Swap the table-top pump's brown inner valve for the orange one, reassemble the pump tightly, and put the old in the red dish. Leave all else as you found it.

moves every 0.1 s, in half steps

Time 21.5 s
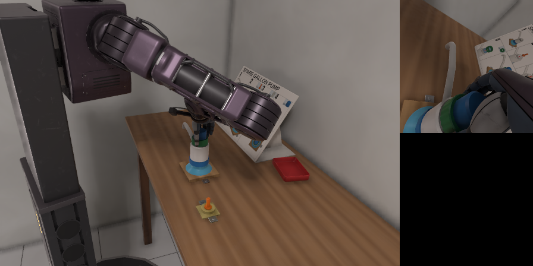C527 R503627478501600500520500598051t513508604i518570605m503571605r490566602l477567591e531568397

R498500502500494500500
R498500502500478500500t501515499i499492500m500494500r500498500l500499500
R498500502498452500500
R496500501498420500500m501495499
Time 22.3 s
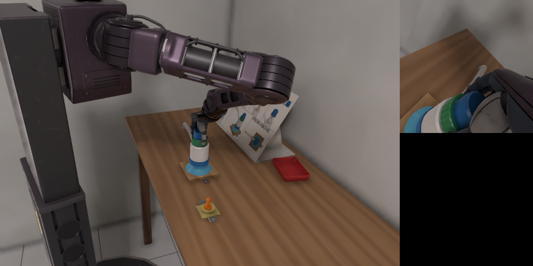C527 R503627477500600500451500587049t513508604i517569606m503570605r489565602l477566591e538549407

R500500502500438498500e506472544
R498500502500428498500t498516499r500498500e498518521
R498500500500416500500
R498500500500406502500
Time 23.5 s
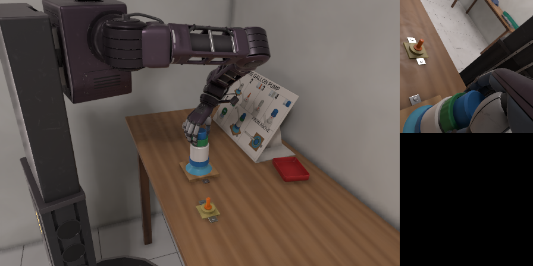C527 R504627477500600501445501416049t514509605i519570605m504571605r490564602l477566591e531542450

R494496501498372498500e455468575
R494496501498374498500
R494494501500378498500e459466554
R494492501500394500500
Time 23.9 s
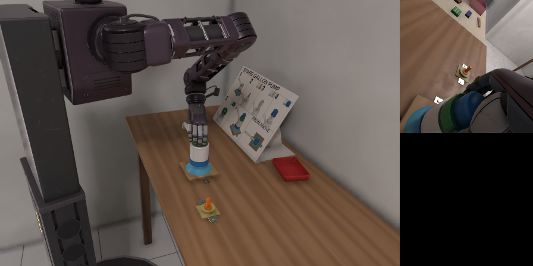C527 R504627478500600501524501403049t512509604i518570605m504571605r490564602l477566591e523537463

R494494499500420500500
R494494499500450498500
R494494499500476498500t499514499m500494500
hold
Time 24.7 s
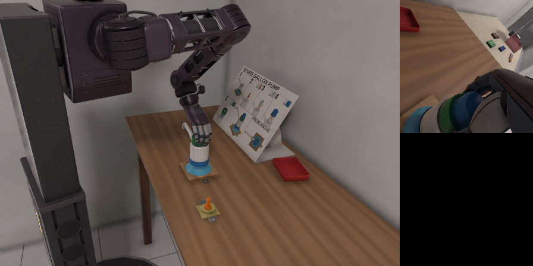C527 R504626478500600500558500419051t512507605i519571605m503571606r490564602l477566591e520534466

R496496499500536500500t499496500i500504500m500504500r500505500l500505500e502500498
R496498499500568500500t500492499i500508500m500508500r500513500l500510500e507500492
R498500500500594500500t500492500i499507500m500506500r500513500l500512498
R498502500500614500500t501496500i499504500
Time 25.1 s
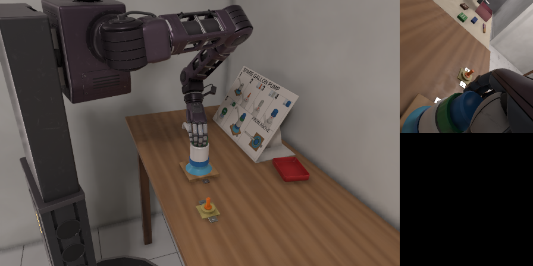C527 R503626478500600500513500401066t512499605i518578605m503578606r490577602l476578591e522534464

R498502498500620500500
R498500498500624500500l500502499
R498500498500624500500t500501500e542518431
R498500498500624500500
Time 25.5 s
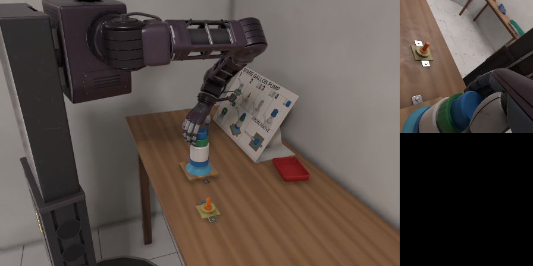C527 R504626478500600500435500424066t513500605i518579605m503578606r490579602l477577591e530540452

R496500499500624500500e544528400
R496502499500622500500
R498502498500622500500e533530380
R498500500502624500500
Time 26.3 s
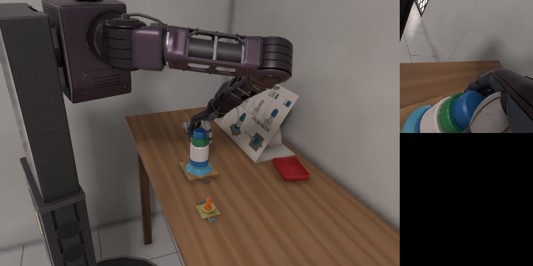C527 R503627478501600499422501562066t513500605i518579605m503578606r490579602l477577591e539544416

R496500501500570500500e501466496
R492498502500556502500
R492498502500548502500
R498498500500548500500
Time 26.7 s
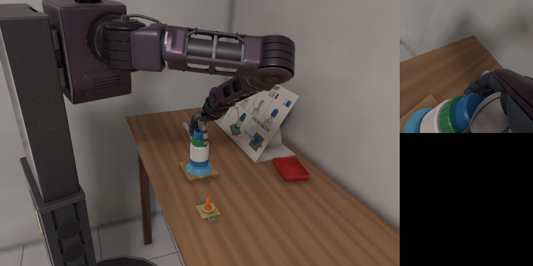C527 R503627478500600499450500587066t513500605i518579605m503579606r490579602l477577591e539542412

R502500500500550500500
R500502500500568498500
R497502503500590498500
R501500504502588498500
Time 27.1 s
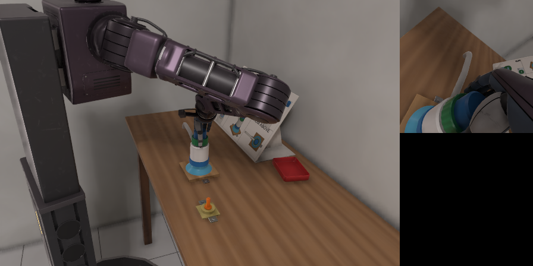C527 R503627478500600499497501600066t513500605i518579605m503579606r490579602l477577591e535559399

R501498504504568499500
R500500502502538500500
hold
hold
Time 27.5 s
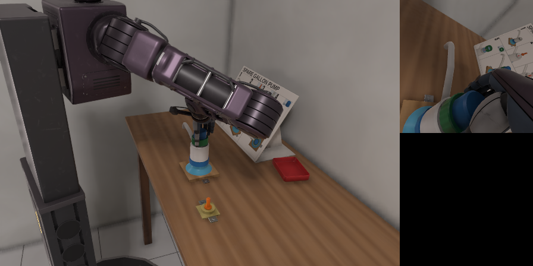C527 R503627478500600500520500598066t513500605i518579605m503579606r490579602l477577591e531567397

hold
Rt500504500i500496500m500496500r500496500l500495501
Rl500495501
Rt500504500i500496500m500496500r500496500l500495500
Rt500504500i500496500m500495500r500496500l499499499
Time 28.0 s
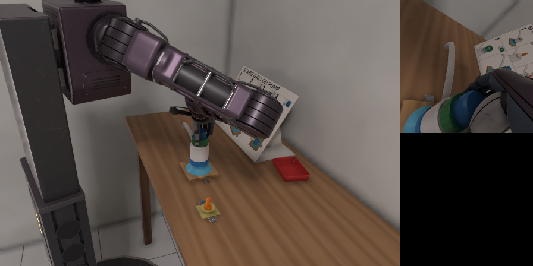C527 R503627478500600500520500598058t513504605i518574605m503574606r490575602l478569593e531567398

Rt500504500i500496500m500495500r500495500l499501499
Rt500504500i500496500m500495500l499502498
Rt500504500i500496500m500495500r500495500
Rt500499500i500496500m500499500r500495500
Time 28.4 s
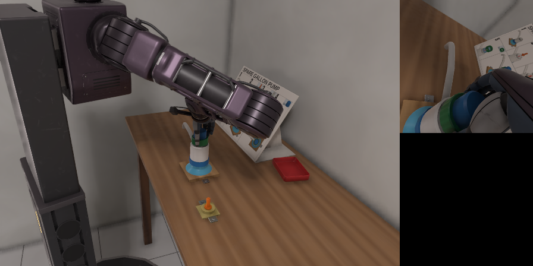C527 R503627478500600500520500598051t513507605i518571605m503570606r490569602l477570592e531567398

Rt500504500i500499500m500499499l500498499
Rt500510500i500497500m500498499r500497500
Rt501515499i500494500m500496499
hold
R498498502500494500500i500492499m500494499r500499500l500499500
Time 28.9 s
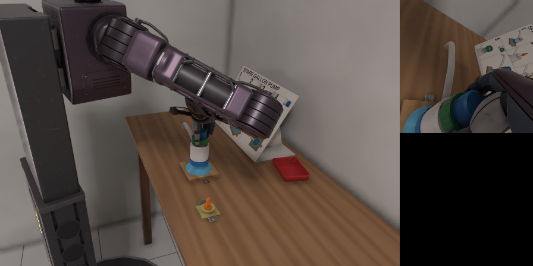C527 R503627478500600500520500598049t513509605i518571606m503570605r490566602l477567591e531567398

R498498502500480500500
R497500503500456500500
R494500501498422500500t500514499
R496500499500406500500
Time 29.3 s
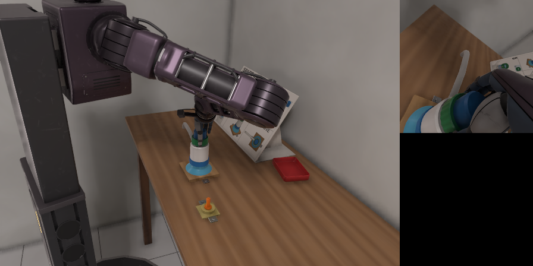C527 R503627478500600499483501599049t512508605i518570605m503570605r490565602l477567591e534561398

R496498501500414500500
R496498501500432500500
R498498500500440500500
R500500500500440500500e507456552
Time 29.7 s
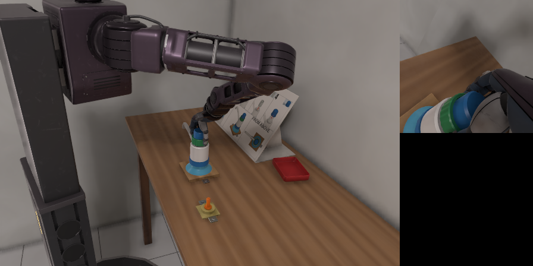C527 R503627478500600500441500580049t513508605i518570605m503569605r490565602l477567591e539545410

R500500500500430498500e498514521
R496498499500420500500
R496498499500408502500
R496500501500396502500e494528557
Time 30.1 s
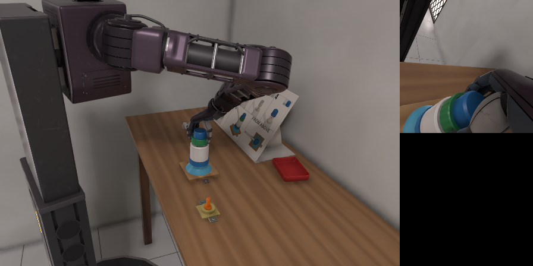C527 R503627477501600500408501538049t513508605i518570605m503570605r490565602l477567591e539549415

R496498501500382502500
R496498501500376500500e487502597
R496498501500374500500e480492607
R496498501500374500500e473464619
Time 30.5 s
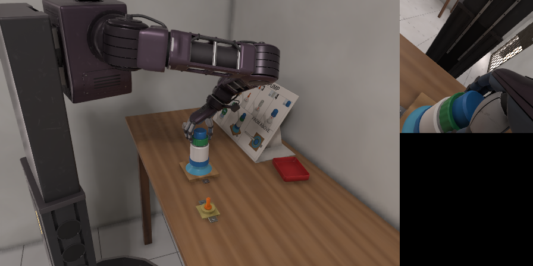C527 R504627477500600501409500459049t514508605i518570605m503569605r490565602l477567591e537550432

R496498501500374498500t498514498m501496500e462446625
R498498500500374498500e453440621
R498498500500374498500e451454601
R498496500500374498500
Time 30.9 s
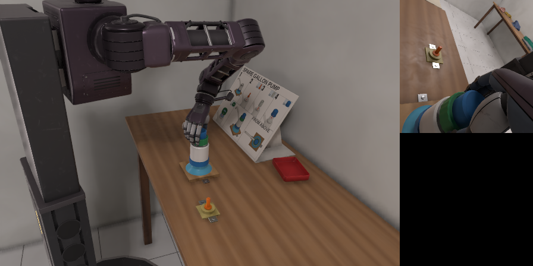C527 R504627478499600501470500405049t514509605i518570605m504570606r490565602l477567591e529540454

R498496500500374498500e460474560
R498494500500378498500
R496494501500390498500e463462545
R496494499500418500500
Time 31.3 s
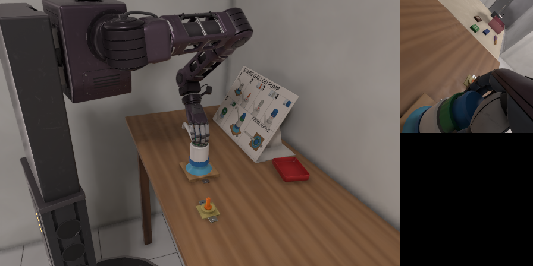C527 R504626478500600500545500411049t513509604i518571605m504570606r490565602l477567591e522536464

R498492498500446500500e490484510
R498494498500474500500
hold
hold
Rt499512499i499493500
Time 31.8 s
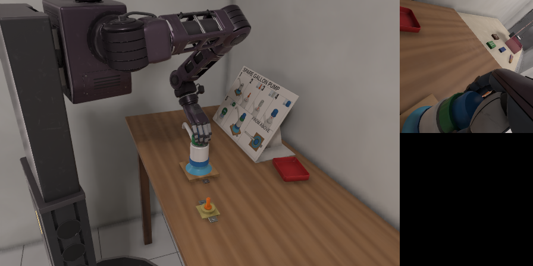C527 R504626478500600500560500420049t513509604i518570605m504570606r490565602l477567591e521534466

R498494500500506500500t500505500i500497500m500498500
R498494498500518500500t500499500i500501500m500501500e500492500
R498494498500536500500t500498500i500503500m500503500r500503500l500503500e502492498
R498498498502566500500t501496500i500505500m500505500r500505500l500505500e507496492
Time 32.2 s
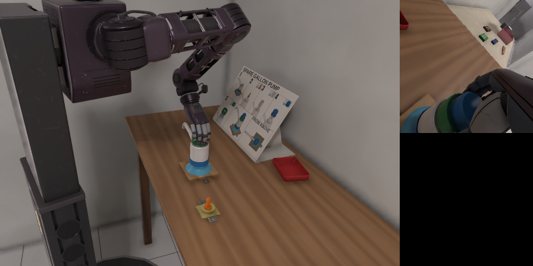C527 R504625478500600500546500411054t512506605i518572605m504572606r490566602l477568591e521533466

R498502500500594500500t501492500i500508500m500508500r500514500l500513499
R498500500500614500500t500493500i500505500l500510499
R498502498500622500500t500496500m500503499l500505499
R498500498500624500500l500501500
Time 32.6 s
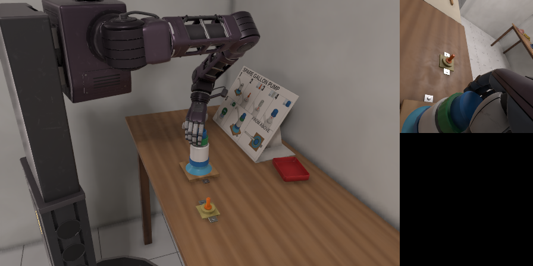C527 R504626478500600500472500404067t513499605i518578605m504579606r490579602l477578591e526537459

R498500498500624500500t500501500l500501500e542518431
R498500498500622500500
R496500499500624500500e544524400
R496502499500624500500e542536382
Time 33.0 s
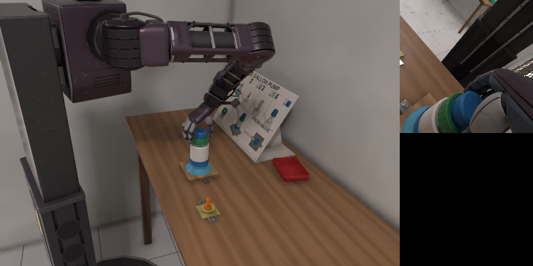C527 R503626478500600500410500456066t513500605i518578605m504578605r490579602l477579590e534541443

R496500499500624500500
R496500499500622500500
R496500501502620500500
R496500501502608500500e509500412
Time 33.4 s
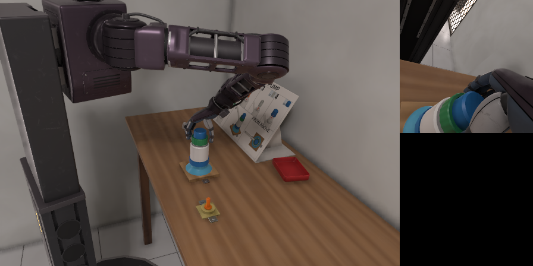C527 R504626477501600500407501536066t513500605i518578605m504578605r490579602l477579590e539543423

R496500501502594500500e505492438
R496500501500582500500
R497498503500568500500e503456503
R493498504500554502500
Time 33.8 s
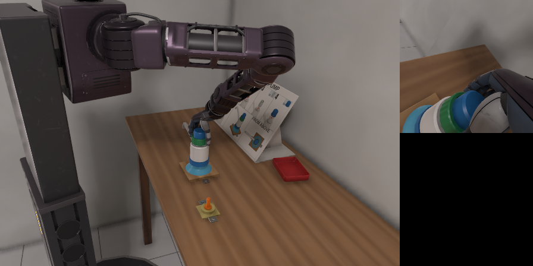C527 R503626478501600500437501578066t513500605i518578605m504578605r490579602l477579590e539538416

R492498502500546502500
R496500499500544500500
R502500500500546500500
R500502502500556500500
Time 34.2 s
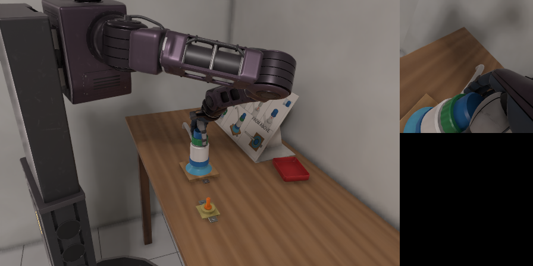C527 R503626477500600500463500593066t513500605i518578605m504578605r490579602l477579590e538548406

R497502505500580498500
R498500502500590498500
R500498502502578500500
R500498502502550500500
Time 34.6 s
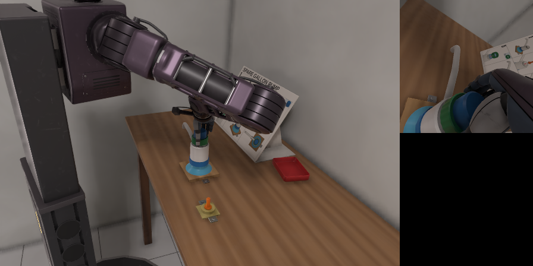C527 R503626478500600500514500599066t513500605i518578605m504578605r490579602l477579590e533564398

R498500502
hold
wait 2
R498500500500500500500t500505500i499495500m500495500r500496500l500495501
hold
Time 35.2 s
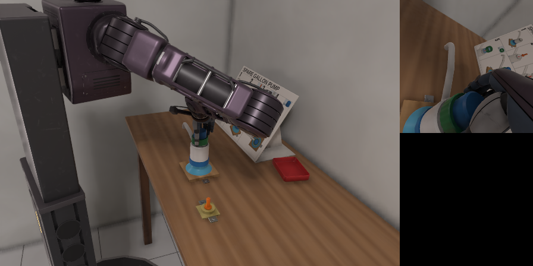C527 R503626478500600500520500598064t513501605i518577605m504578605r490579602l477577591e532567398

Ri500495500m500495500r500496500l500495501
Rt500504500i500495500m500495500r500496500l499497500
Rt500504500i500495500m500495500r500496500l499500499
Rt500504500i500495500m500495500r500496500l499501499
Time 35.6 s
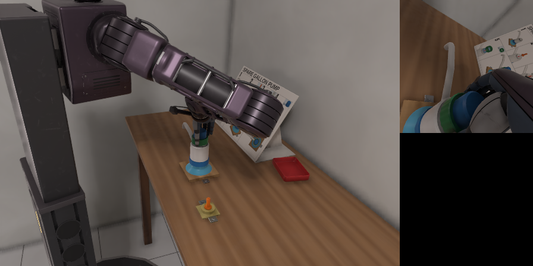C527 R503626478500600500520500598052t513506605i518571605m504571605r490572602l478568593e532567398

Rt499500500i500499500m499500500r500494500l499501498
Rt500505500i500498500m500499500r500494500l499499498
Rt500511500i500495500m500498500
Rt501514499i500493500m500496500
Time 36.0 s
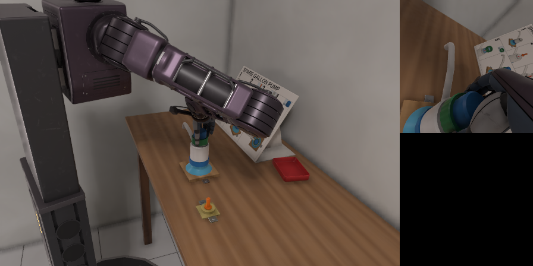C527 R503626478500600500520500598050t513508605i518571605m503571605r490566602l477567592e532567398

R498500502500492500500m500496499
R498500502500478500500t501513499i500491499m500495499r499498500l500499500
R496500501500452500500
R496500499498420500500
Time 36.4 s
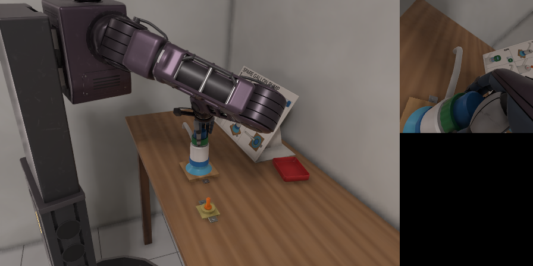C527 R503626478500600500498500600049t512508605i518570605m503570605r489565602l477566592e533564397

R496500501500408500500t501514499
R496498501500418500500
R496498501500432500500e524410571
R498500500500440500500e516418574
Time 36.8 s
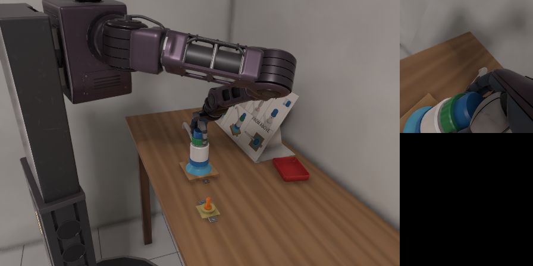C527 R503626477500600500448500585049t513508605i518570605m503570605r489564602l477566592e538548407

R500500502500442498500e507456552
R498500500500432498500e500514516
R496500499500420500500
R496498499501410504500t498514499i499492500
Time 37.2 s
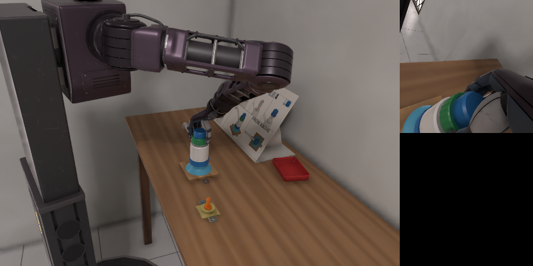C527 R503626477501600500415501553049t514508605i518570605m503570605r489564602l477566592e539546413

R496500501498394502500
R496498501500382500500e491518580
R496498501500376500500e487504597
R496500501500376500500e480490607
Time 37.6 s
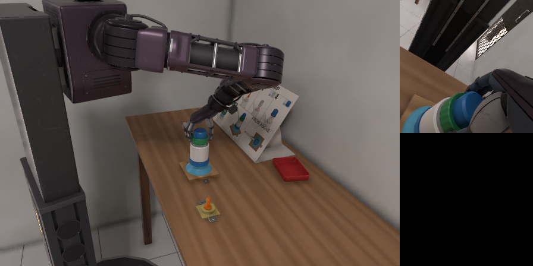C527 R504626477500600501402500478049t513508605i517570605m503570605r489564602l477566592e537550427

R496500501500374500500e471468621
R498498500500374498500e462448625
R498498500500372498500e458456607
R498498500500372498500t498514498e458468587
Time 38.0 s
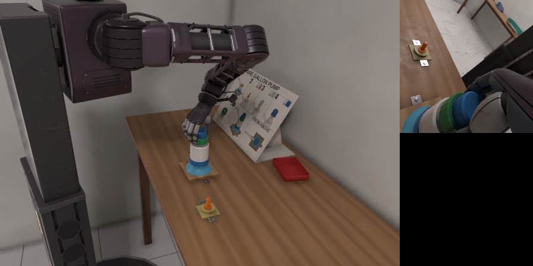C527 R504626477500600500451500413049t514508605i518570606m503569605r489564602l477566592e532543449

R498498500500374500500e454462580
R498496500500374498500e454460571
R496494501500378498500e458462558
R496494501500390498500
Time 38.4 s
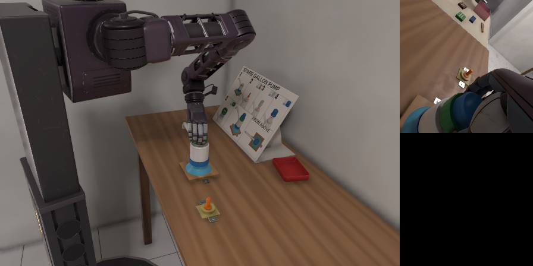C527 R504625478500600500530500405049t512508604i518570606m503570605r489564602l477566592e524536462

R498496500500416500500
R498498500502446500500
R498500500502474500500
hold
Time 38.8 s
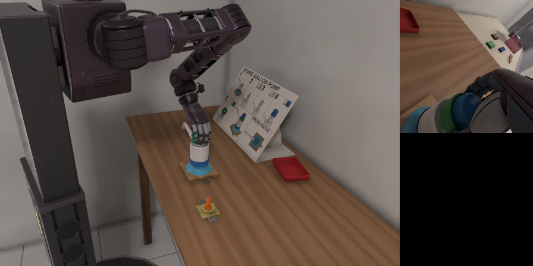C527 R504625478500600500560500420049t512508604i518570606m503570605r489564602l477566592e521534466

hold
R498490500500504500500
R498480498500510500500e500478498
R498460498500518500500e492454502
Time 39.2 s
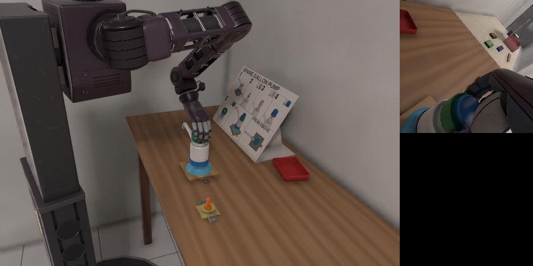C527 R504623478500600500556501417049t511508604i518570606m503570605r489564602l477566592e521532465

R498446498500526500500e495442495
R501432496500532500500e502442483
R506432489500538500500
R518446471500540500500t502513499
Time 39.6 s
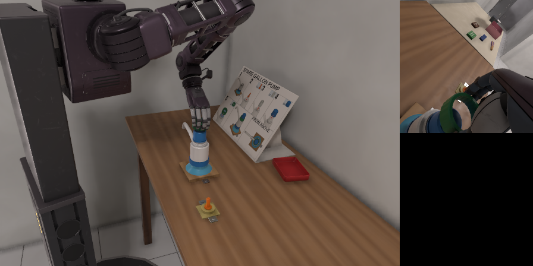C527 R505610476500600501537501407049t511508604i518570606m503570605r489564602l477566592e521521462

R533468454498540500500
R549500432498540500500e544494431
R556526420500540500500e545510427
R553556423500540500500e543532433
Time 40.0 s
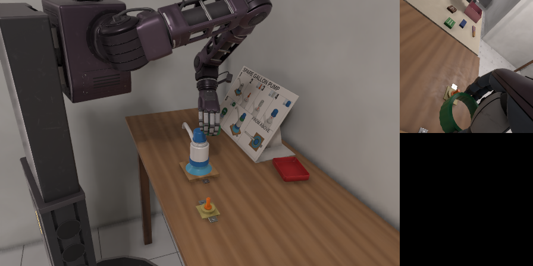C527 R514611463500600501510501401049t512508604i518570606m503570605r489564602l477566592e529519449

R545578433500540500500e540562440
R536596449498540498500e531582456
R527610457500540498500e522592469
R520614469500540498500
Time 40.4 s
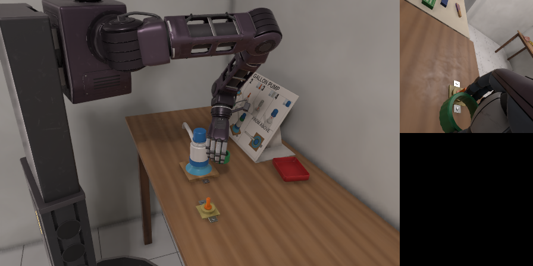C527 R521631453500600500483500401049t512508604i518570606m503570605r489564602l477566592e535533440

R513614477500540500500e509612459
R509604484500538500500e502608461
R504594489500534500500e493596469
R500574498502526498500e488574484
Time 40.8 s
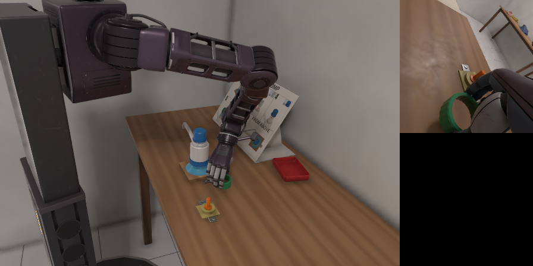C527 R523651450499600500459499409049t512508604i518570606m503570605r489564602l477566592e536553434

R496554501502518498500e489556486
R496528501t502514499m501496500e494528491
R498514500502504500500e498512498
Re500502500
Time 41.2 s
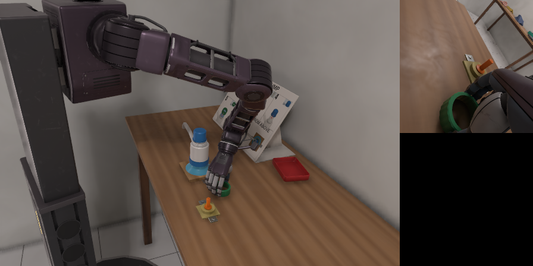C527 R523656450500600500454500411049t512508604i518570606m504570605r489564602l477566592e534561432

R498500502500500500500
hold
hold
Rt501510499i499493499m500497499
R498500500500502500500t500503500i500498500m500499500
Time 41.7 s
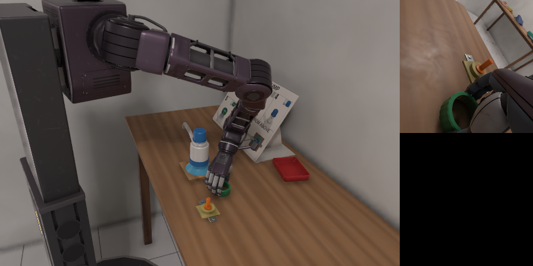C527 R523656450500600500454500411049t513508604i518570605m504570605r489564602l477566592e534561432

R498500500500504500500t500499500i500501500m500501500r500501500l500501500
R498498500500504500500t500497500i500503500m500503500r500504500l500504500
R498492502502506500500t500495500i500505500m500505500r500506500l500505500
R498480502500508500500t500488500i500512500m500511500r500517500l500515497
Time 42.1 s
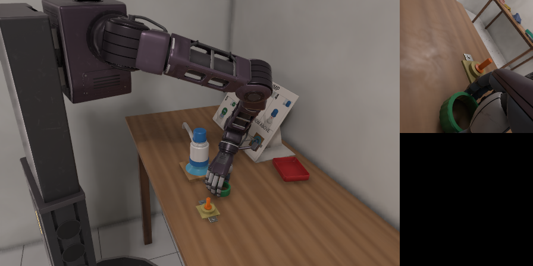C527 R523656450500600500451500413055t512505604i518573605m504573605r489568602l476570592e534561432

R498462500500516500500t500491500i500508500m500509500r500514500l500512497
R496446499500524500500t500495500
R497426503500532500500
R493414508500536500500e518442461
